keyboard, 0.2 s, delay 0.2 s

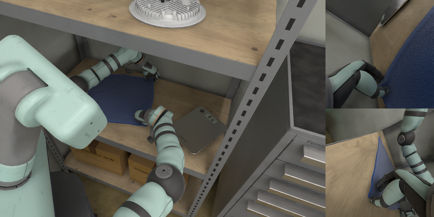R -38 739 586, 12 91 39, -85 -10 52, 23, tips 11 20 105, 18 57 105, 4 55 105. L -17 738 864, 1 98 18, -100 -1 8, 21, tips 12 -22 105, 17 -56 105, 4 -56 105. Camera 752, 5 74 67, 100 -6 0

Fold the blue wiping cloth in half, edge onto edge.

R> a3 r1 w1 x15 thumb 0 2 0 index 0 -4 0 middle 0 -4 0 L> a2 x14 thumb 0 -3 0 index 0 2 0 middle 0 3 0
